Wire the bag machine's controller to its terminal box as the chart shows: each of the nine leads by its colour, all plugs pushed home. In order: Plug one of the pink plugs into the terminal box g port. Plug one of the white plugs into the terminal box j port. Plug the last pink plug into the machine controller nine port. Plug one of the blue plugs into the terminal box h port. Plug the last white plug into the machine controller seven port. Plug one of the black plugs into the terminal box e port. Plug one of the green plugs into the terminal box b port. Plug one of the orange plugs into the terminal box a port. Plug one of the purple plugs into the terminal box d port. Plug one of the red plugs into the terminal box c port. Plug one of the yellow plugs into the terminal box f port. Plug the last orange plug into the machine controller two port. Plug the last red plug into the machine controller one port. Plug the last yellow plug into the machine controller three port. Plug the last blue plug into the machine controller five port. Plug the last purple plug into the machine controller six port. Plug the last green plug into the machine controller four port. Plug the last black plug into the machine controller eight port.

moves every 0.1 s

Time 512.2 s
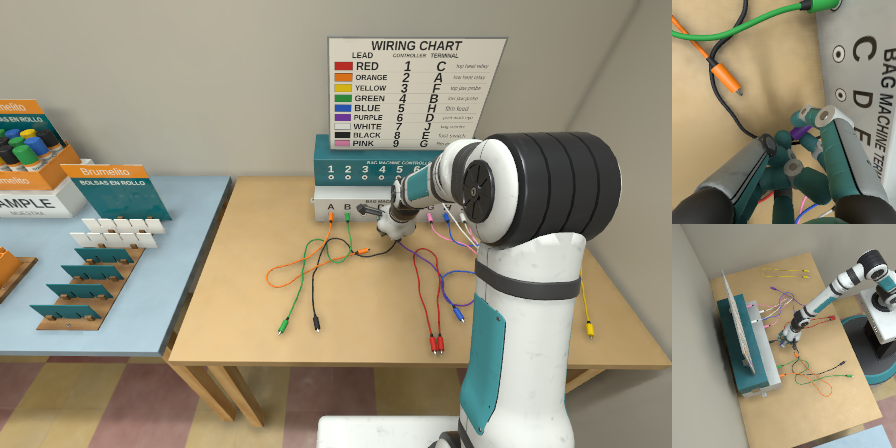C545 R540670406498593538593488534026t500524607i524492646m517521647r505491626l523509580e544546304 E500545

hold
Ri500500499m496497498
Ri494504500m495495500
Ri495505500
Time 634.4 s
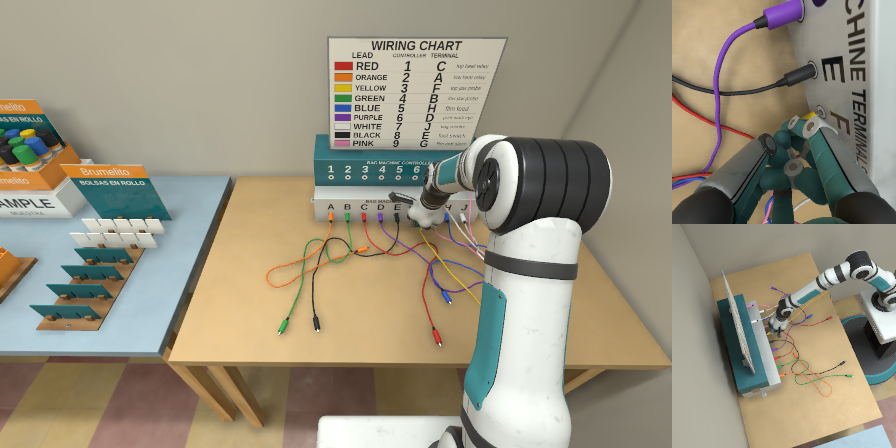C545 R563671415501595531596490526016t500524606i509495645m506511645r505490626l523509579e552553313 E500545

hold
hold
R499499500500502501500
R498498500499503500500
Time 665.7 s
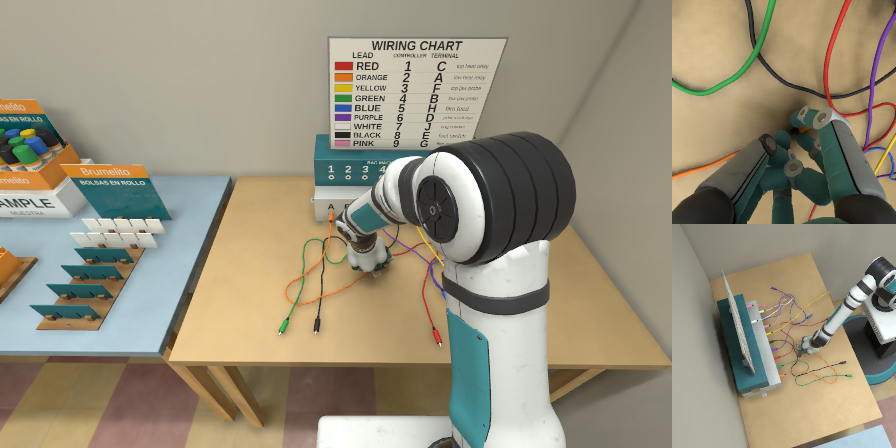C545 R525678382523595522586490450024t500525607i523493647m514519648r504490625l523509579e532545300 E500545

Ri494502500m496495500
Ri494502500m496495500
Ri493501500m496494500
Ri494502500m497494500
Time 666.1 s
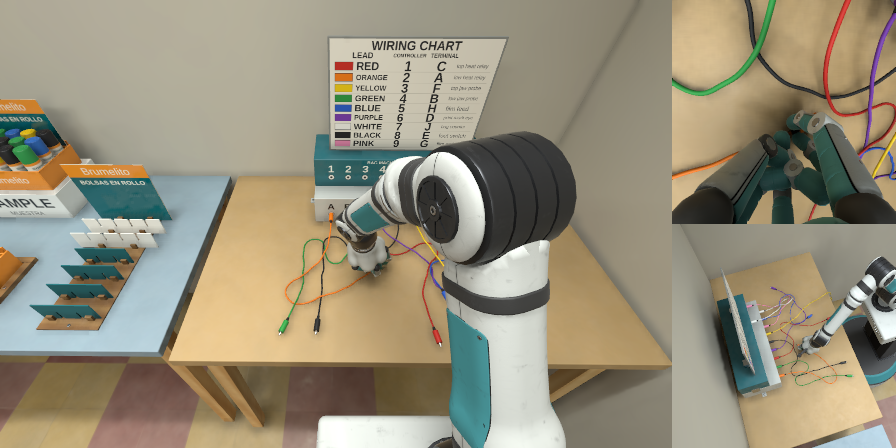C545 R525678382524595522586490450020t500525606i517494648m510516649r504490625l523509579e532545300 E500545

Ri494502500m498493499
Ri494502499m498493499
Ri494503499m498493499
Ri494504499m498493499
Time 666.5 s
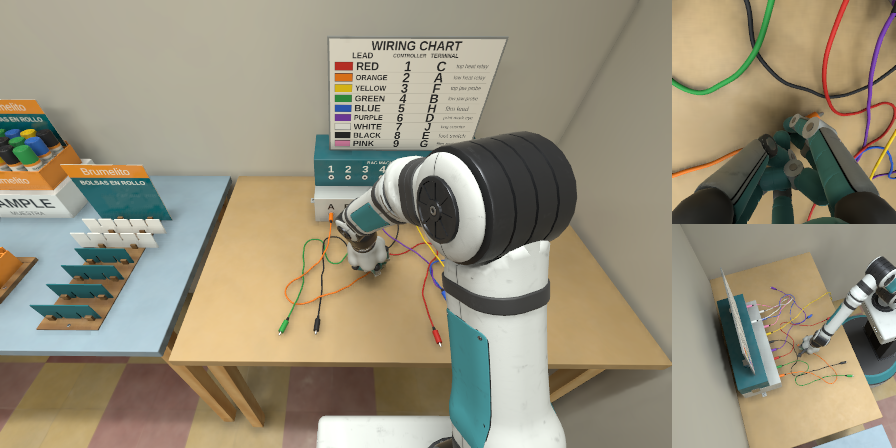C545 R525677382524595522586490450018t500525607i513495649m509513650r504490625l523509579e532545300 E500545

Ri495505499m498492498
Ri494506498m497491497
Ri492508496
R500500499t500503493
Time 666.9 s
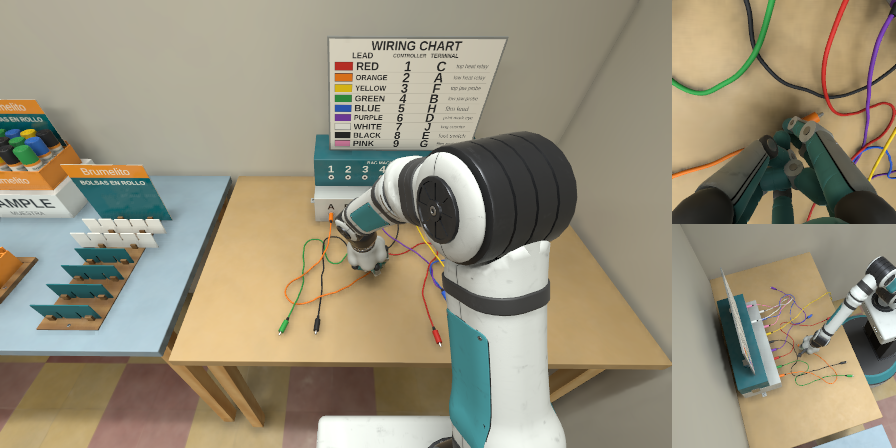C545 R525677382524594522586490450018t500525606i511495649m508513650r504490626l523509579e532545300 E500545

R500498499t500503493i493507496m499492497
R501495500i495507497
R502491501t500503494i497506498m501492498
R501488502m500492498
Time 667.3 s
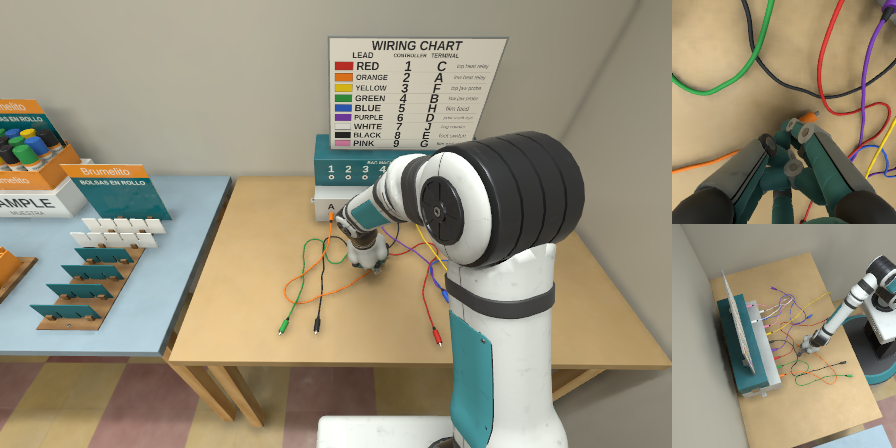C545 R525675382524595522586490450017t500524607i509496649m507512650r504490625l523509579e533544299 E500545

R501487502
R501490501
R501493501t500503493i498506498
hold
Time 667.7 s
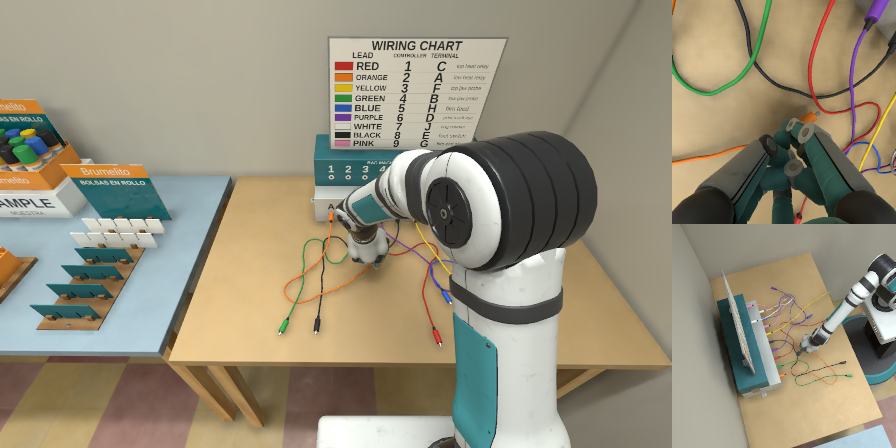C545 R525671383523595522586490450017t500524605i509496649m506512651r504490625l523509579e533543297 E500545

hold
hold
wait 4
R495494501500495500500
R489488502500490500500
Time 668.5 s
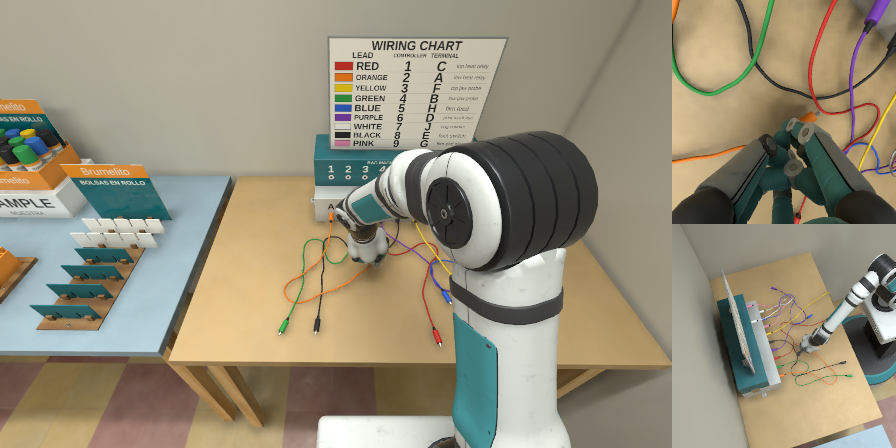C545 R524670384523595523588490453017t500524605i509496649m506512651r504490625l523509579e533543297 E500545

R485485504500487500500
R484483505500485500500
R483482508500485500500
R484481512500485500500
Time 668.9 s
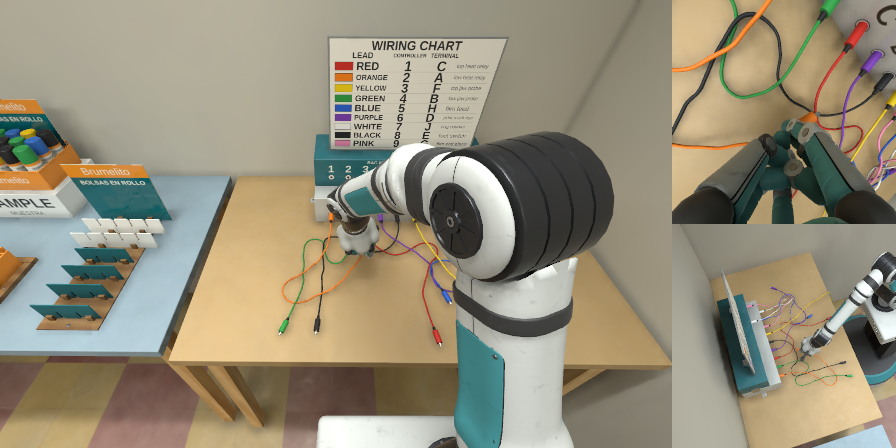C545 R517663387518595527596490472016t500524605i509496649m506512651r504490625l523509579e533542294 E500545

R487482516500486500500
R489482518500487501500
R490481520500487501500
R490481521501487500500
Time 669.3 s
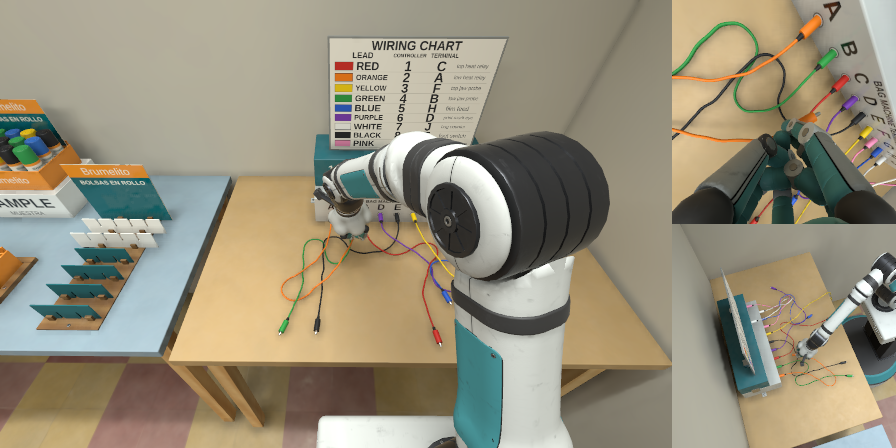C545 R511656395511595530599490493017t500524605i509496649m506512651r504490625l523509579e533542295 E500545

R491481521501488500500
R492482522500489500500
R495484526500490500500
R498487530501492500500
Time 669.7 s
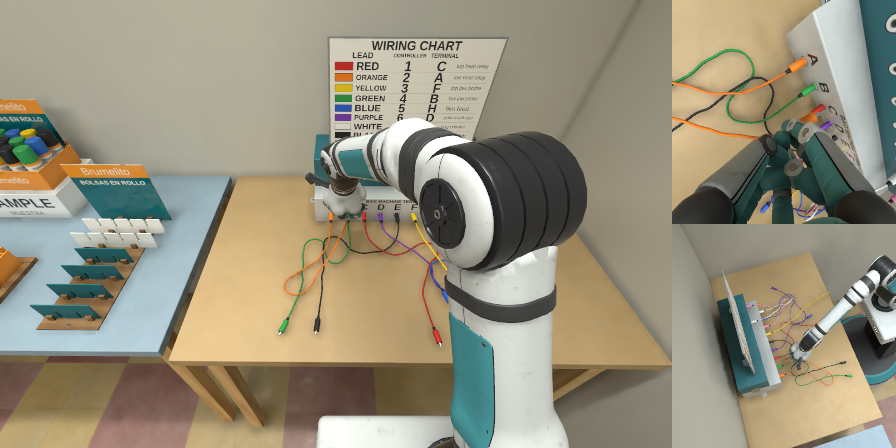C545 R507648406506595532599490510016t500524604i509496649m506512651r504490625l523509579e532544299 E500545

R503489532501494501500
R506491533500496501500
R506493533500498500500
R506495531501498500500
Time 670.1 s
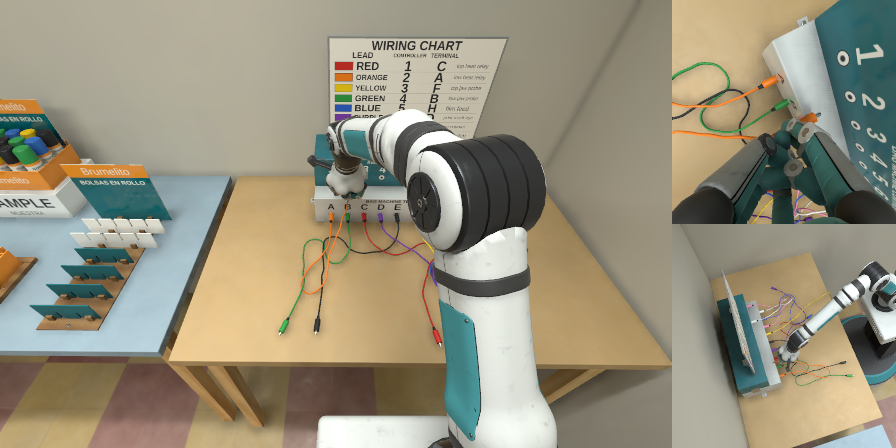C545 R508645421504595532598490516016t500524606i509496649m506512651r504490625l523509579e532550308 E500545

R504497524
R502498516
R501499508
hold
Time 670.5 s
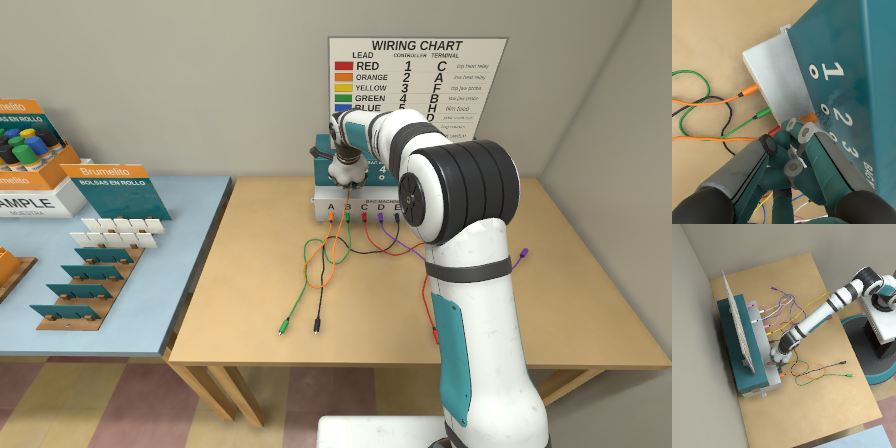C545 R509644429503595532598490518016t500524604i509496649m506512651r504490625l523509579e532555314 E500545

hold
hold
hold
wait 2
R501499502499499500500
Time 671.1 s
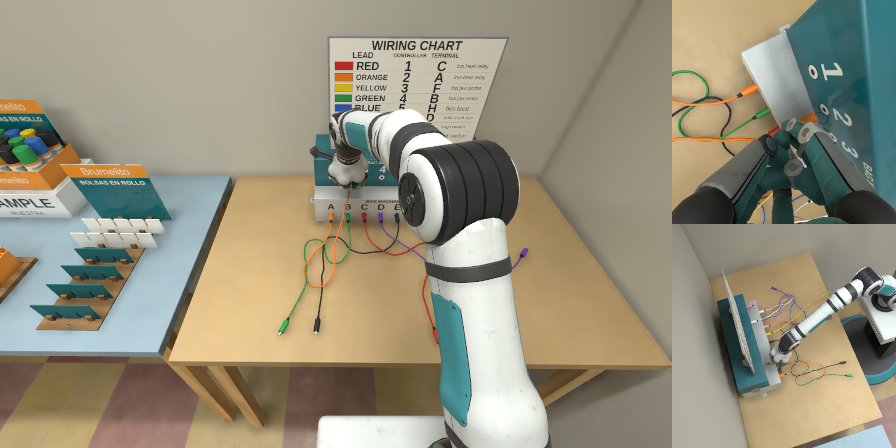C545 R509644429503594533598490518016t500524604i509496649m506512651r504490625l523509579e532554314 E500545

R501499505499498500500
hold
hold
R501498499
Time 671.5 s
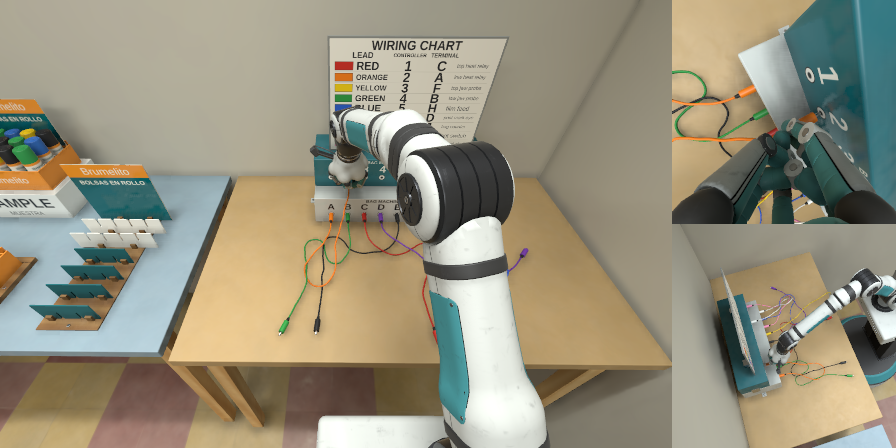C545 R509645430503595532598490520016t500524606i509496649m506512651r504490625l523509579e531556315 E500545

hold
hold
hold
hold
R501499501
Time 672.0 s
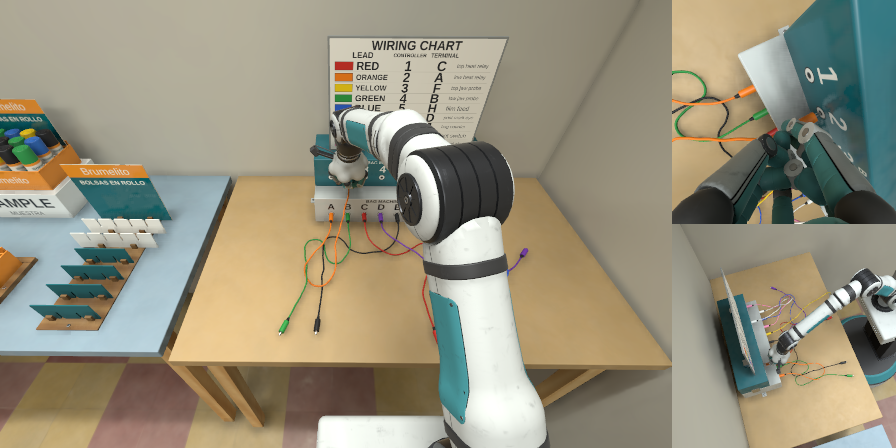C545 R509644430503595532598490520016t500524605i509496649m506512651r504490625l523509579e531556315 E500545

R501499503
R501499502
hold
hold
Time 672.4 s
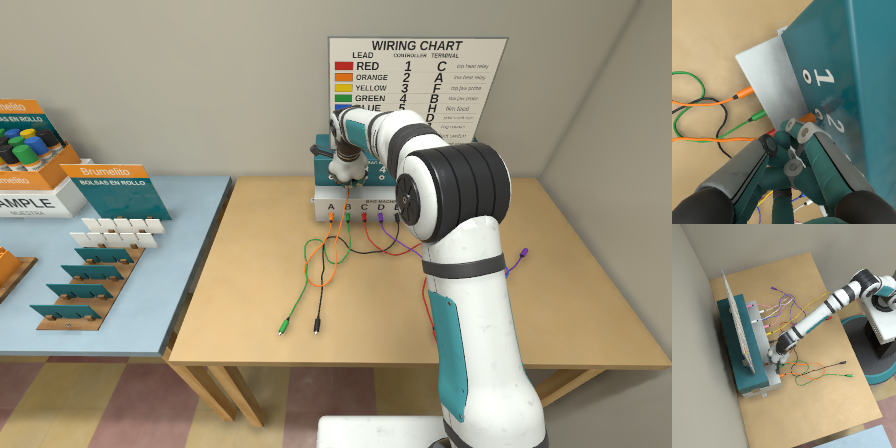C545 R509645431503595532598490520015t500524605i508495648m505510650r504490625l523509579e531557316 E500545

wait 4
R501499501
R501498502
R501498503t500504494
R501499503t500503493m501494498
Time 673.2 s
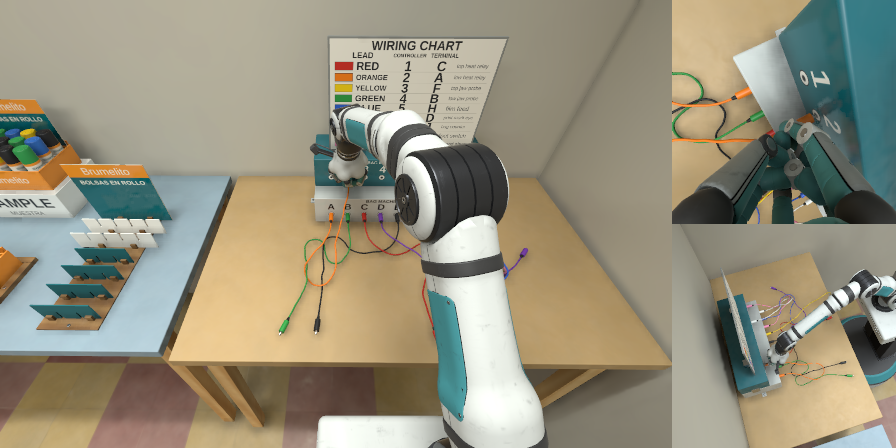C545 R509644432503595532598490520014t500524605i506495648m503510649r504490625l523509579e531557317 E500545

Ri502507500
Rt500503494m502494499
Ri503507501m501494499
hold
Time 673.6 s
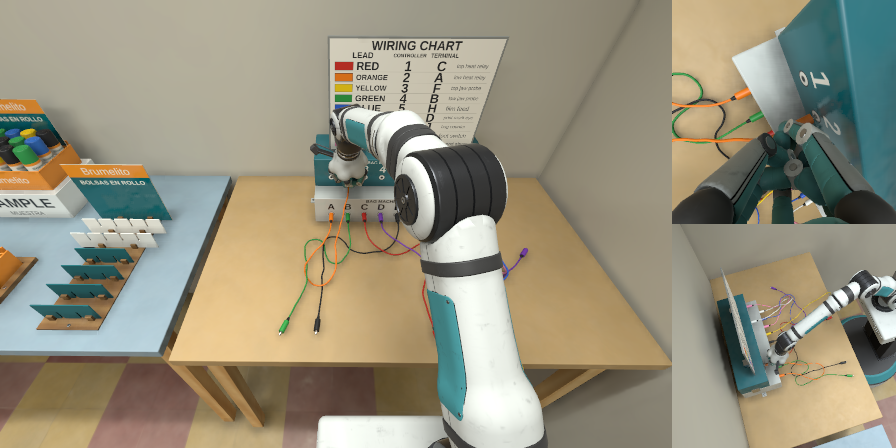C545 R509645433503595532598490520014t500524606i506495648m502509649r504490625l523509579e531558317 E500545

hold
hold
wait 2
R502498501
R502497502
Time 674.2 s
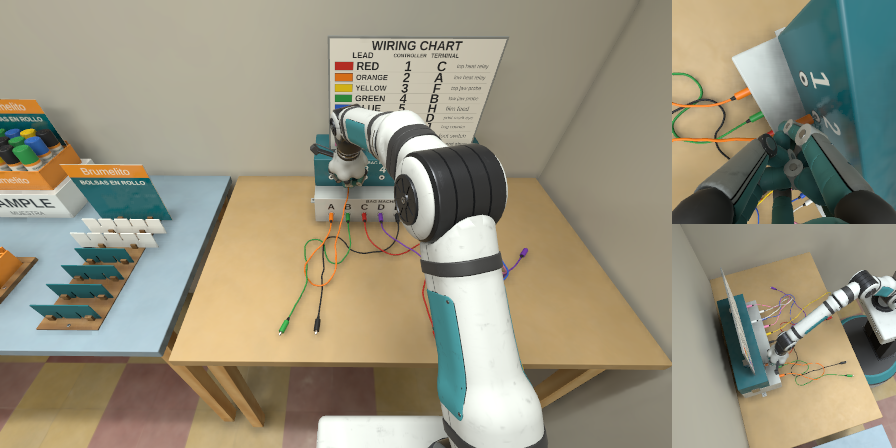C545 R509645433503595532598490520014t500524605i505495648m502509649r504490625l523509579e531558317 E500545

hold
R501497502
hold
R501498502
